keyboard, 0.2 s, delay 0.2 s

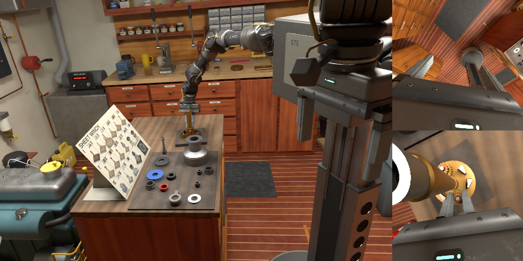R -96 704 1486, -9 93 -36, -97 0 23, 20. L 178 228 364, 0 100 0, -39 0 92, 110. Base. Camera 771, -4 44 89, 100 9 0

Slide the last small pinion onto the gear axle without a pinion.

R> x8
